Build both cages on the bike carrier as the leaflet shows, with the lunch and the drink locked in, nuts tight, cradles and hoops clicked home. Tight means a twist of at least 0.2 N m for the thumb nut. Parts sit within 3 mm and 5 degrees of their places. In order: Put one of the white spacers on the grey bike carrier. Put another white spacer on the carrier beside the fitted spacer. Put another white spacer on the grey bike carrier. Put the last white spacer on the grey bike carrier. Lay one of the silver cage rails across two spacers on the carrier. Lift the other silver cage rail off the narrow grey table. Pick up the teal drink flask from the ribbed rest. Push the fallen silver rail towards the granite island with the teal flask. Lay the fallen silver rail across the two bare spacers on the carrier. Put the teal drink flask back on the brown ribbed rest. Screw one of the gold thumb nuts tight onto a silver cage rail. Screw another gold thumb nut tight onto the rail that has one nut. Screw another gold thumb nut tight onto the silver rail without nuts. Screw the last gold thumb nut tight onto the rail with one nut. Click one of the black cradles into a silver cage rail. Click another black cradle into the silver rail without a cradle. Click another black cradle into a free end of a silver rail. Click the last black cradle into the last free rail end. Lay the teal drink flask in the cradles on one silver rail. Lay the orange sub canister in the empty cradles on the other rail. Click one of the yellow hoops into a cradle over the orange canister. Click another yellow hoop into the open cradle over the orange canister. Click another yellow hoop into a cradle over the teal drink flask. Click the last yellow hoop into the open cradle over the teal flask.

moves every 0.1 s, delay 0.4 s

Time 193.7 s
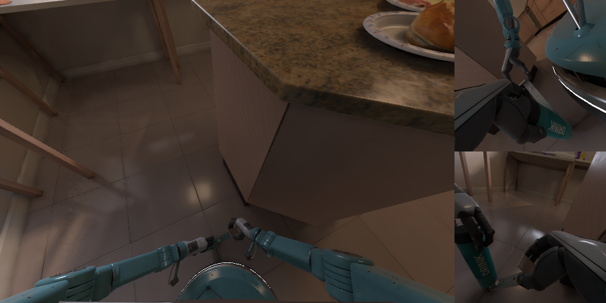C557 R506711268456588481461500592030t515524624i524569625m507569626e567607238 L472713253516598508411518458047t516487624i524425625m506424625e416605228 E500557

Rt500507498i500498499m500495498
Rt501520495i499494498m499490496
Rt503529491i498490497m499486495
Rt503530490i498488496m499486494
Rt502526491i498487496m499486494
Rt501510497i499488496m500493498
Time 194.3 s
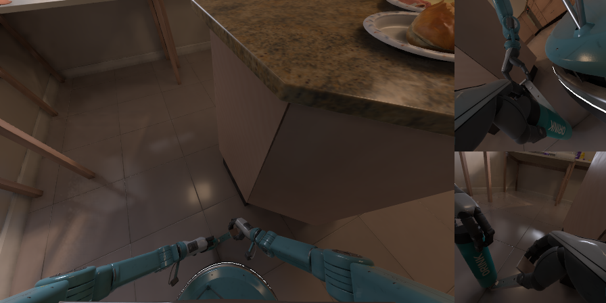C557 R506711268456588481461500592026t515524624i524565625m507565625e567607238 L472713253516598508411518458047t516487624i524425625m506424625e416605228 E500557

Rt500504500i499489497
Rt500502500i499491497m500497500
Rt500499502i499494499m500500501
R501498500t500498501i499496499m500501501 L499495502
R505495502501501499500t500503499i499496499m500499500 L496489505500499501500
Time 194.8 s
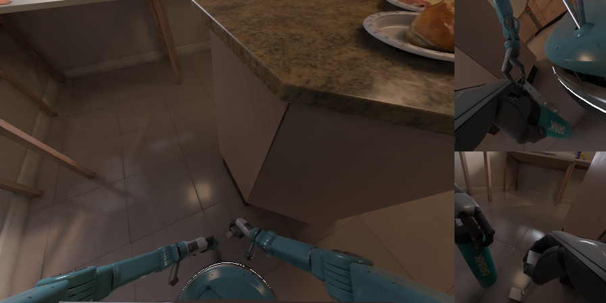C557 R506711268456588481461500592000t516545619i523557623m506552621e567607238 L472713253516598508411518458047t516487624i524425625m506424625e416605228 E500557

R509493504501501498500t501507498m500499500 L494483508499498502500
R510492504501500498500t501510497i499494499m500498499 L492478509498497502500
R509491504501500498500t501510497m500497499 L492476510499497502500
R509491504501500498500t502512496i499491498m500496499 L491476510499498502500
R509491504501500498500t502514495i498489496m499495498 L491476511499498502500
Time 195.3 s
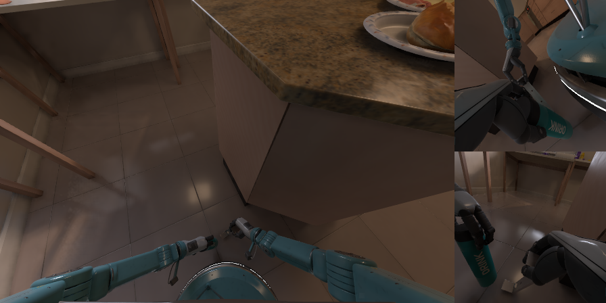C557 R508710268457588482462500592000t515540622i523556623m506551622e571607235 L471710255515599508411517457047t516487624i524425625m506424625e411603227 E500557

R509491504501501498500t503516493i498488495m499494497 L491477511499497502500
R508491502501501498500t503518493i498487495m499493497 L492477511499497502500
R509490501501501498500m500494497 L492476511498497502500
R509487500501502498500t502515495i499491497 L492476511498497502500
R509484499502503497500t502515494i498491497 L491476511499497502500t504462491i498518496m499519493
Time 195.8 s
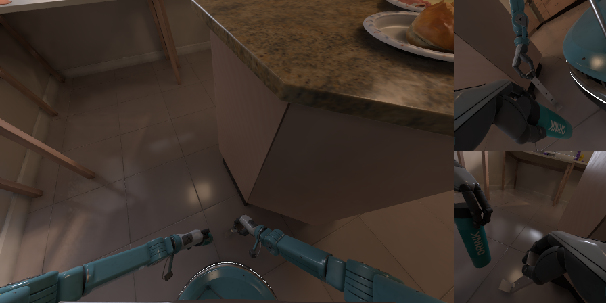C557 R513705271460590483462500592000t515541622i523556624m506549622e578606229 L466698260510599506413512453047t516487624i524425625m506424625e399597225 E500557

R510482498502504496500t501515494i498491497m500494497 L491477511499497502500
R511480496501504496500t501515493i498490496m500493497 L491477511498497503500
R512479496501504496500i498490496 L492476511498497503500
R511479496502504496500t501516493 L492476511499497502500
R510480495502504496500 L492479510499498502500
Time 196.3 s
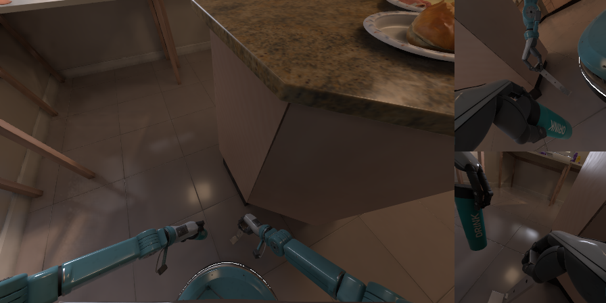C557 R518699271464592487465500594000t516544621i523552623m506548622e580606214 L461686266506600503415507447047t516487624i524425625m505424625e391591224 E500557

R510480495501505496500t500517493i497490496m498493496 L494483508499498502500t501462490
R511479495501505496500 L496488506
R511479495501504496500
R510480496501504496500i497489495m498492496
R509481496501504496500t500518492
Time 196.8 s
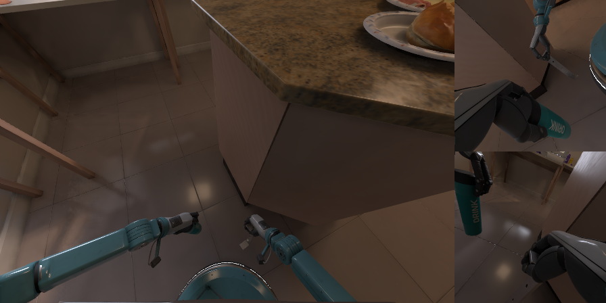C557 R524688269470595492473500596000t517544622i524551623m508548622e577602198 L457674271501600501418501443047t517487625i524425626m505424625e385586226 E500557

R508483497500504497500
R507487497500503498500
R504491498t499518492i498488495
R502496499500500499500
R501499500500500499500
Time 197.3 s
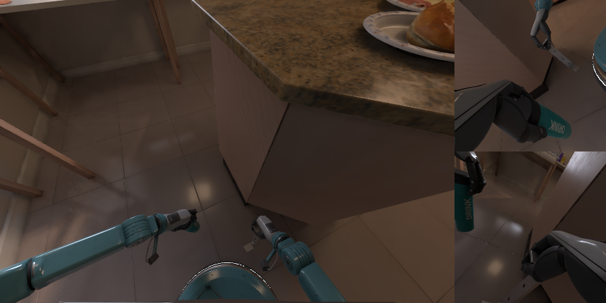C557 R530677267476597496480500598000t516543622i522552624m507547622e574598186 L456672272500600500418500442047t517487625i524425626m505424625e385586226 E500557

Rt499519492m498492496
Lt500462490i499519496
R499499501 L500498500
R499496501m498491495e500498500 L500495500e500496500
R500492501e500495500 L500491501e500493499
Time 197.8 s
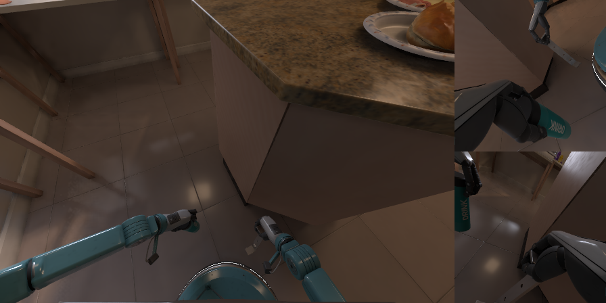C557 R532674266478597496482500598000t516543622i523551624m507547622e573597184 L456672272500600500418500443047t517487625i524425626m505424625e385586226 E500557

R500489500e501491499 L500488501e501490498
R500487500m501492495e500489499 L500485500e501487498
R500483500e500486498 L500482500e501483498
R500479500500500500500t500516493i497488495e500484498 L500479500e501480498
R500477500e501482497 L500476500e501478497
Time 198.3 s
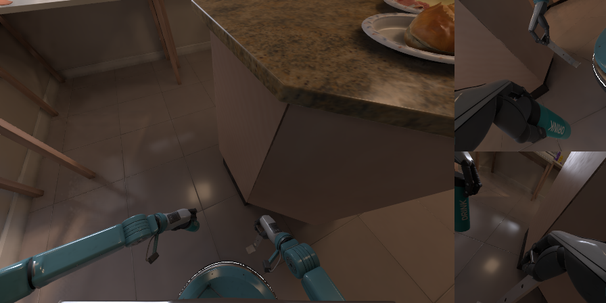C557 R531674268478597496482500598000t515545622i523551624m504545622e573597186 L456672274500600500418501443047t515487625i525425626m505424625e385585227 E500557

R501474500e501481497 L500473500e500477497
R501474500t499516493e501481497 L500473500e500477497
R500476500e500482497 L500475501e500477498
R499479500500500500500e500482498 L500477500e501478498
R500478500m500492495e500482498 L500477500501500500500t503462490e501478498
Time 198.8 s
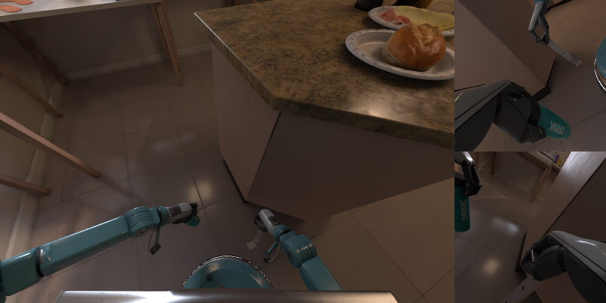C557 R531674274478597497482499598000t515546622i524551624m505545622e574599191 L456672280500600500418501442047t515487625i525425626m505424625e385585232 E500557

R500479500e501482499 L500478500e501478498
R500479500e500482499 L500478501e502479499
R500478500t498516493i496487494e500482498 L500478500e502478498
R500479500e500481499 L500479500e502478498
R500479500e500481499 L500478500e502478498
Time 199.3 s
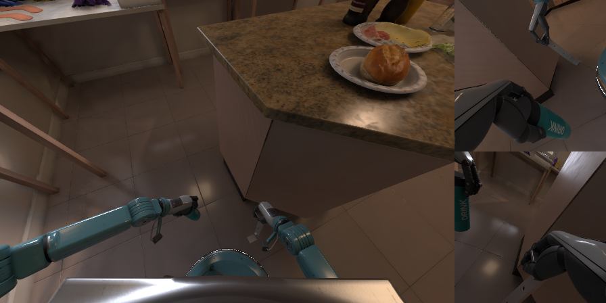C557 R531674281478597497482499598000t515545622i524551624m505544622e574601196 L456671287500600501418501443047t515487625i525425626m505424625e386585237 E500557

R500477500e500481498 L500476500e501477498
R500478500e500481498 L500477499e501477499
R500479500e501481499 L500478500e502478499
R500478500e501481499 L501477500e502478498
R500478500e500481499 L500477500t504462490e502478498
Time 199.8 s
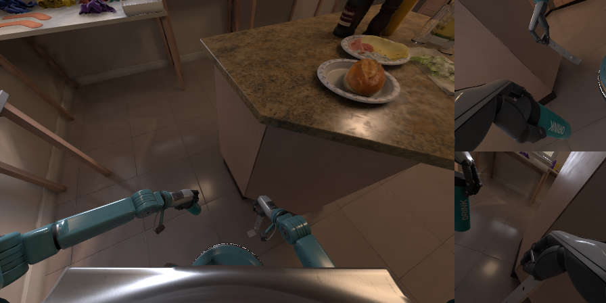C557 R531674287478597497482499598000t515545622i525550624m505544622e574603202 L456672294500600501418501442047t515487625i525425626m505424625e387586243 E500557

R500479500e500481499 L500478500e502478499
R500480500e500481499 L500479500e502478499
R500478500m500492494e500481499 L500478500e502478499
R500478500e500481499 L500478500e502478498
R500479500t498515493e500481499 L500478500e502478499
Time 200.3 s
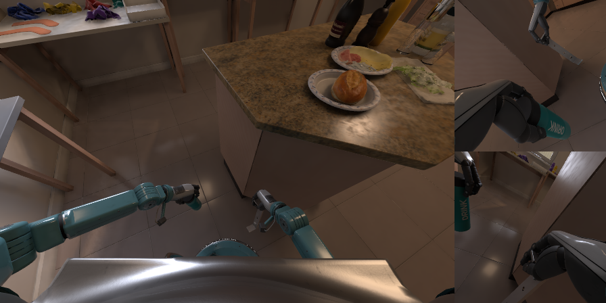C557 R531675293478597497482499598000t515545622i525550624m505544622e574605208 L456672299500600501418501442047t515487625i525425626m505424625e388586248 E500557

R500481499e500481500 L500480499e502478499
R500479500i495487494e500480499 L500479499e502478499
R500478500e500480499 L500477500e502478498
R500479500e500480500 L500478500e502478499
R500480499e500480500 L500479500e502478499
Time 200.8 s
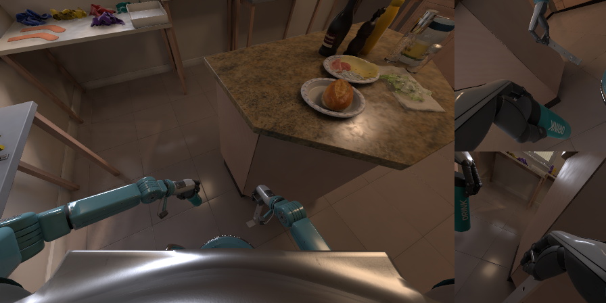C557 R531675298478597497482499598000t515545622i525550624m505544621e574606213 L456673304500600501418501442047t516487625i525425626m505424625e389586252 E500557

R501479500e500480499 L500478500499500500500e502478499
R501479499t497515493e500480499 L500478500e502478499
R500478500e500480500 L500477500e501478498
R500478500i495487493e500480500 L500477500e501478498
R500479500e500480500 L500478500e501478498
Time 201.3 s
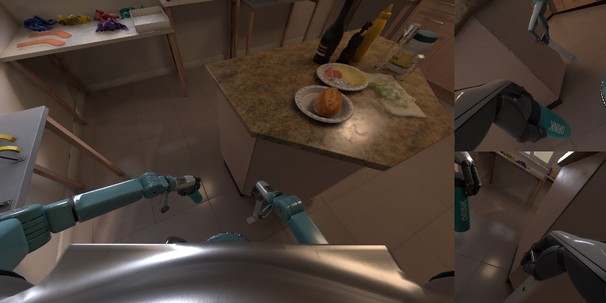C557 R531676303478597497482499598000t515545622i524550624m505544621e574607217 L456674309500600501418501443047t516487625i525425626m505424625e390586256 E500557

R500480499e500480500 L500479500e502478499
R500479499e500480500 L500478500e501478499
R500480500m500492494e500480500 L500479499e501479498
R500480500e500480501 L500480499e502480498
R500481500i497486493e500480501 L500481499e503480499
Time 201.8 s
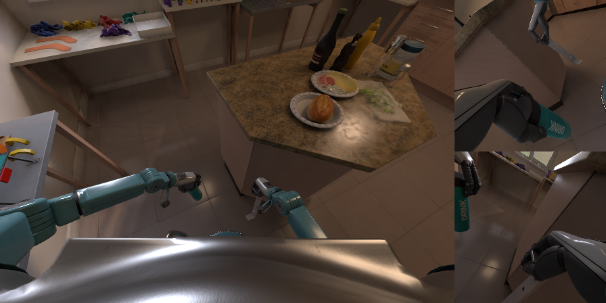C557 R531676307478597497482499598000t515545622i523550624m505544621e574607221 L456674313500600500418500442047t516487625i525425626m505424625e391585259 E500557

R500484499499500500500e499480501 L500483500e504480499
R500488499t499516493m500494497e499483501 L500486500e504484499
R500491500e499489501 L500491500e503490499
R500495500e500495500 L500494500
Rt498516493e500499500
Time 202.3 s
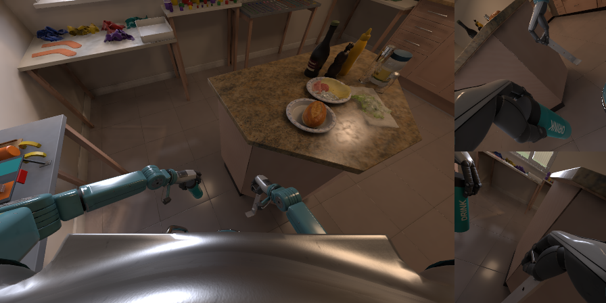C557 R531677310478597497482499598000t515545622i521551624m505544621e574608224 L456675316500600500418500443047t516487625i525425626m505424625e393586262 E500557

hold
hold
hold
R500498500t497517493e510498504
Re523496511
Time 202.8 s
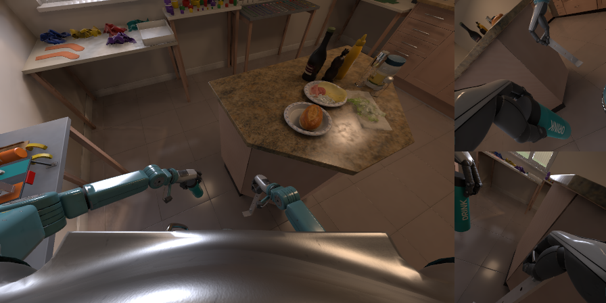C557 R531679311478597496482500598000t515544623i519552624m505543621e573609226 L456676317500600500418500443047t516487625i525425626m505424625e393587263 E500557

Re529494517
Rt496517492e529492519
Re527491521
Re525490522
Re523490523 L500499500
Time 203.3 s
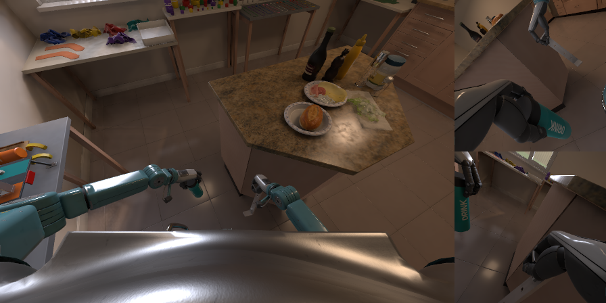C557 R531678311478597496482500598000t515544623i518552624m505543622e581608230 L456676317500600500418500443047t516487625i525425626m505424625e393587263 E500557

Re520489524
Rt495516492e518488524
R500499500e515487525
Re513487526
Re511487526
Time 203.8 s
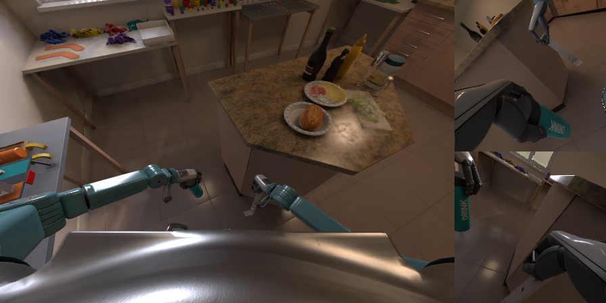C557 R531678311478597496482500598000t515544623i518552624m505543622e593602241 L456676317500600500418500442047t516487625i525425626m505424625e393587263 E500557

Re510487526
Rt494516492i501483492e507486526
Re505486526
Re503486527
R500500500499500500500i499485493e501486527
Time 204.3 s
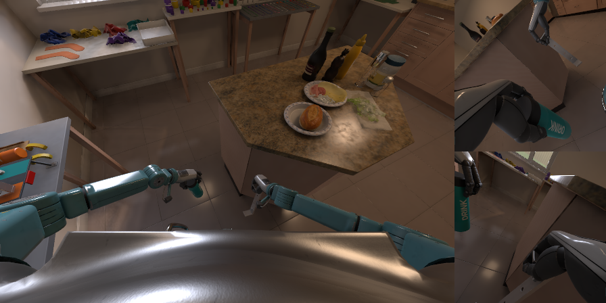C557 R531678311478597496482500598000t515544623i518552624m505543621e600596254 L456676317500600500418500442047t516487625i525425626m505424625e393587263 E500557

Ri499486493e499485527
R500498500e498485526 L500497500
R499492500i498487494e500487519 L498491501
R497485501500501500500t494516493i496494498m500493496e502490510 L495483502500499500500
R495478503500503500500m500493495e504491506 L493474504500498500500
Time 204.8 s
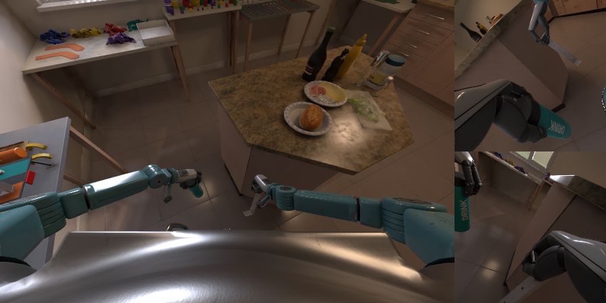C557 R531678311478597496482500598000t515544622i521551624m505543621e601588268 L456676317500600500418500443047t516487625i525425626m505424625e393587263 E500557

R493471504500503500500i497489495m500494496e505490507 L492469504500497500500
R491465505500503500500e506488508 L491466505500497500500
R490460505500503500500i496488494m500493496e505487509 L490465505500498500500
R490456506501504500500i497487494e504486510 L490464505500498500500
R490455506501504500500t495515493m500494496e502487511 L490464505499497500500
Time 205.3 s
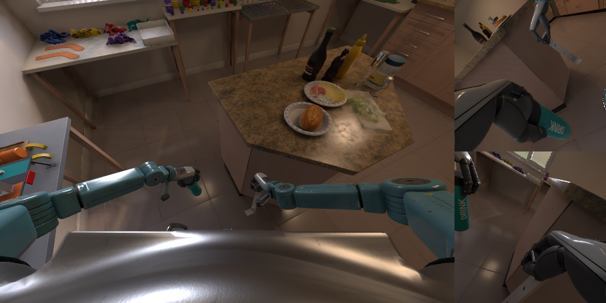C557 R529671312477597497485500599000t515546622i524551624m505544622e603582274 L454668318500600500419500441047t516487625i525425626m505424625e388583261 E500557

R489455506500504500500e501487512 L490464506
R489456506500504500500m499493496e498488512 L490465505500498500500
R489456506501505500500i496489495e496488513 L490464505500497500500
R490455507501505500500m499493495e495488514 L490464505500497500500
R491455507501506500500i496488495m498493496e493488515 L490464506500498500500
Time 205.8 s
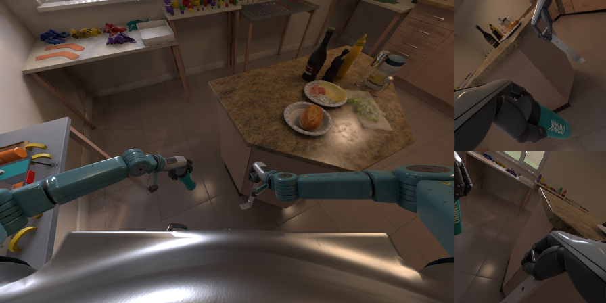C557 R524649315477597500492498600000t515545622i524550624m505544622e605575279 L448650321500600500422500437047t516487625i525425626m505424625e380574260 E500557

R492455508501507500500t493517492i497486494e491488515 L490465505500498500500t502462490i497519495m501519493
R493455509502509500500i497485493e489488516 L490465505500497500500
R494455509502510500500e487488517 L490465505500497500500
R495456509502511500500t493518492i495489495e485483520 L490464505500498500500
R496456510502511500500i495491496m498493495e483480521 L490464505500498500500
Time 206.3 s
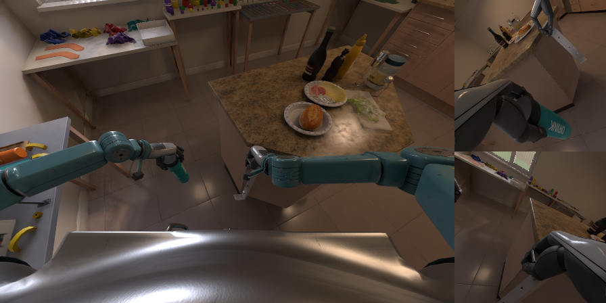C557 R519625319477597504502496600000t516545623i523552625m506543622e602569286 L443631323500600500425500434047t516487625i525425626m505424625e374564259 E500557

R496455511502511500500i495490496e482482519 L490465505500497500500
R495455510502511500500i496487494m498493496e480482518 L490465505500497500500
R495455510502511500500e478480518 L491464505500498500500
R496456510502512499500e479469519 L490464505500498500500
R499459513502512499500e483459516 L490464505500497500500
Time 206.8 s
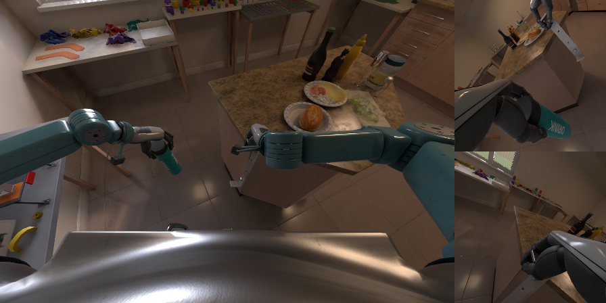C557 R516601324478597512521493597000t516545623i524551625m506543622e594560296 L437613326500600500429500430047t516487625i524425626m506424625e371556257 E500557

R502463516503513499500e487456512 L490464505500497500500
R507473520504513499500e493460507 L491464505500497500500
R512482524504513499500m499493495e498465503 L490465506
R517491527504512499500e503470499 L490466506500498500500
R519497529504512498500e503475498 L491468505500497500500
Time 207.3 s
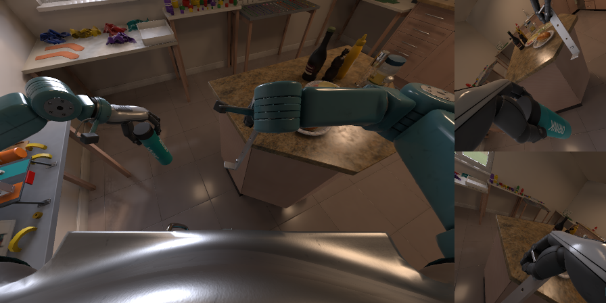C557 R515578331482596520542489590000t516545623i525550624m506543622e584543305 L432594329500600500432500427047t516487625i524425626m506424625e369549257 E500557

R520501529504512498500t495517492m499492495e501478498 L493473503
R520504528504511498500e501481498 L495481502500499500500
R521505528504511498500e499490499 L497490501
R521505528504511498500m499493496e499498500
R521506528504511498500
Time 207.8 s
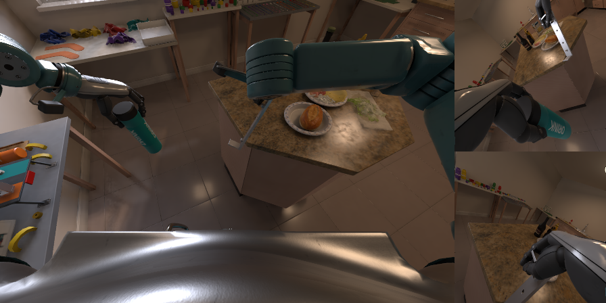C557 R522572345491595531561481577000t515546623i525549624m505543622e584528305 L427577331500600500436500423047t516487625i524425626m506424625e368544258 E500557

R520506528503511498500m499493495 L500499500
R518505526503510498500
R516504522503508498500
R512502517502506498500
R509501512502505498500
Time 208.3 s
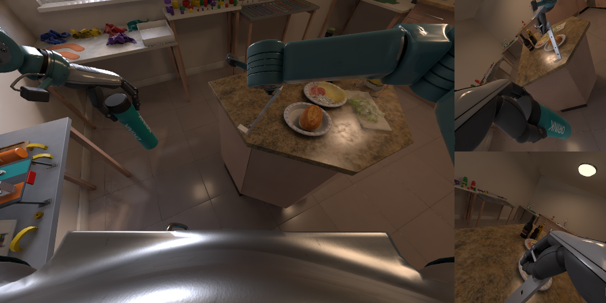C557 R534576361501592538575474561000t516546623i525549624m506543622e582527305 L426574332500600500436500423047t516487625i524425626m506424625e368544259 E500557

R505501506
Rm499492495
Rm499493496
hold
R501499500500500501500t495517492
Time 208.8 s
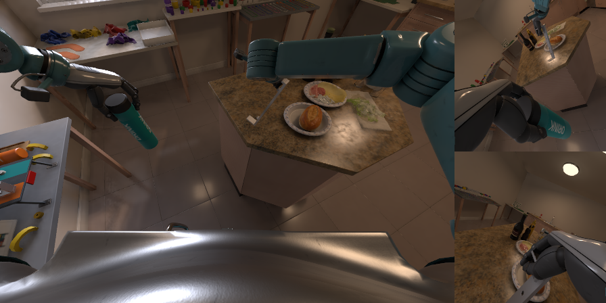C557 R541577371510591541581469550000t515546623i525549624m505543622e580530306 L426574332500600500436500423047t516487625i524425626m506424625e369544259 E500557

R506503500500501502500
R512508501501501504500e511502497
R517511502502502505500e516503495
R520512502503502506500
R520514497505502507500
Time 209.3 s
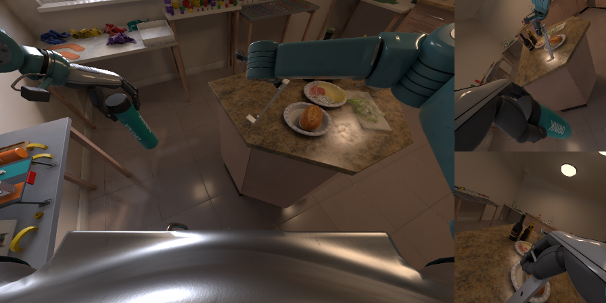C557 R542577371509591541581469550000t517545623i525549624m506543622e581530306 L426574332500600500436500423047t516487625i524425626m506424625e369544259 E500557

R519515491507502507500
R516514487508502507500
R514512484509501508500i495487494
R512511483509501508500
R511510483510502508500i495488495
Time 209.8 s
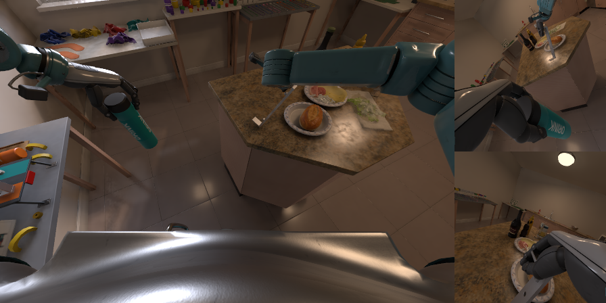C557 R551584371501588547586475545000t517545623i525549624m506543622e592534302 L426573332500600500436500423047t516487625i524425626m506424625e369544259 E500557

R508511485510502507500t494518492i494491496
R506512487510502507500 Lt503462489
R504513490510501507500i494490495m498492495e510520490
R502514492510501508500t500510496i497495498m499500500e509525489
R502515494509501508500m499501500e507527488
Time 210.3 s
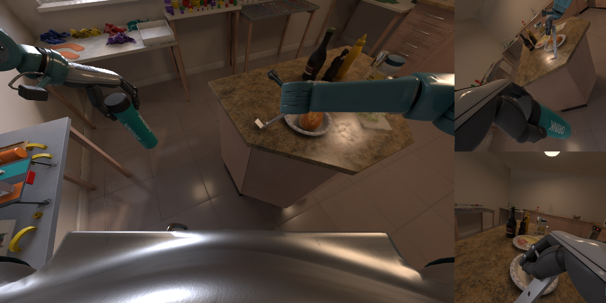C557 R557589364491578562590480539000t517545623i526547624m506543622e603540295 L426573332500600500436500423047t516487625i524425626m506424625e368544259 E500557

R501515496509501508500t501512495i497493497m500500499e506526488
R500511498506500505500t501516493i496490496m500497498
R500504499502500502500t502519491i496488495m500495497
Rt501517492i496489495m499496497
Rt500512494i497491496m499498498
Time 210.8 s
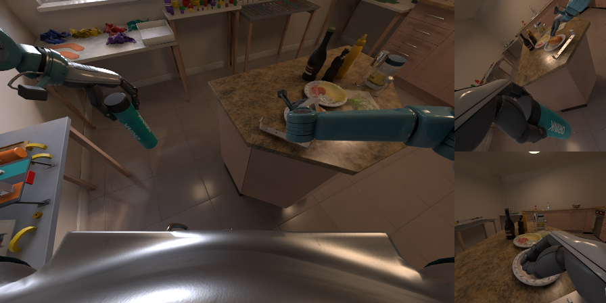C557 R558596360482564575593487534000t516546623i524551625m505544623e608552289 L426573332500600500436500423047t516487624i524425626m506424625e368544259 E500557

R500500500t499506497i498495498m499501500
Rt500505497
Rt499498500i500498500m500504503
Rt498496501i500502501m499504502
Rt498483503i502515503m498498494
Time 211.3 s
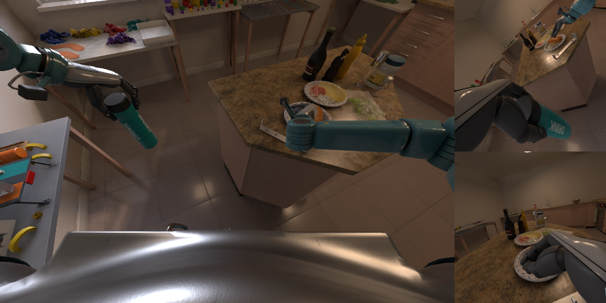C557 R558598359480561577594489533000t516548622i524551625m505545622e608554289 L426573332500600500436500423047t516487624i524425626m506424625e369544259 E500557

Rt498470504i498536502m498493476
Rt496454502i495544499m501497461
Rt500454498i493538497m501502462
Rt501466496m500506476
Ri495516495
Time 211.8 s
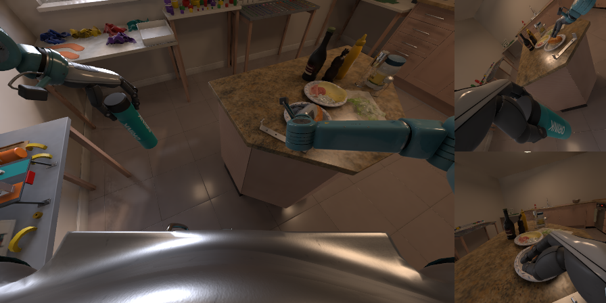C557 R558598359480561577594489533003t515535625i526563629m505542615e608554289 L426573332500600500436500423047t516487624i524425626m506424625e369544259 E500557

Rt500494499i496509497m500501496
Rt500498500
hold
Ri499501499m501499500
Rt500504501
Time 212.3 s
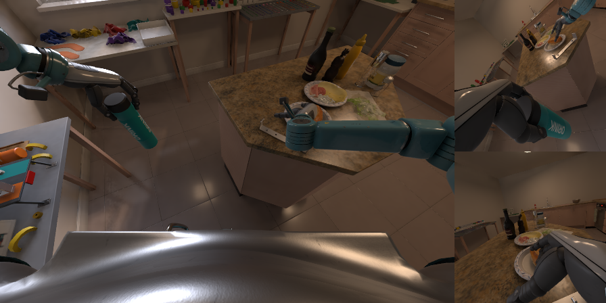C557 R558598359480561577594489533071t515488623i517602625m505544575e608554289 L426573332500600500436500423047t516487624i524425626m506424625e369544259 E500557

R500501499497498499500t500511502i499494502
R501503498492494498500t500515502i500491501e507501493
R501504497488491496500t500513499i500489500
R502505496486489495500t500510494i500491498
R501504497486489495500t500509489i500491491
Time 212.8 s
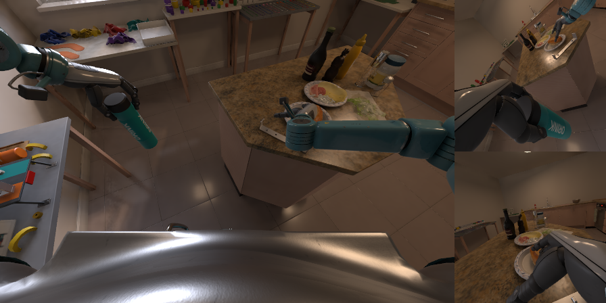C557 R558598359480562576593489534066t515491624i515601625m506543575e608553289 L426573332500600500436500423047t516487624i524425626m506424625e369544259 E500557

R501505497486489494500t501511484i500489484
R501506497486489493500t501510487i501489484
R500507497486490493500t501509492i501490490
R500508497487490492500t500504496i501497496 Lt504462490i498518496m499519493
R500508497487489492500t500504499i500497499
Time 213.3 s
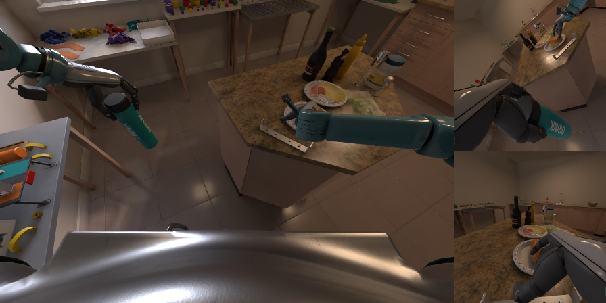C557 R558601357474580554584491554038t516511615i515583618m506543575e613550285 L426573332500600500436500423047t516487624i524425626m506424625e369544259 E500557

R500510497487489491500t500503499i500498499m500500499
R499511497487490490500t500507499i501493498m500500497
R499514497487491490500t500501500i500498500m500500499
R499518497488491489500t501505498i501493498m500500498e489496511
R499523498490492490500t500497500i499503501m500500502
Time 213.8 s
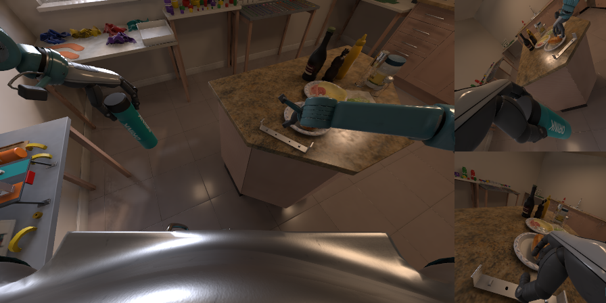C557 R559606354479594527571495571024t516520607i516574607m506543575e612546287 L426573332500600500436500423047t517487625i524425626m506425624e368544259 E500557

R499529499491495492500
R499531499493498494500t500496501
R499528500495500495500
R500519500497500497500
R500508500
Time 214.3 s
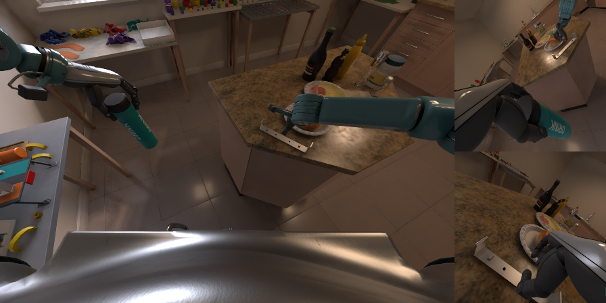C557 R559618352495600505559499581020t516522606i517572607m506543574e606547292 L426573332500600500436500423047t517487625i524425626m506425624e369544259 E500557

Lt501462490
hold
hold
R500501500
R500503500
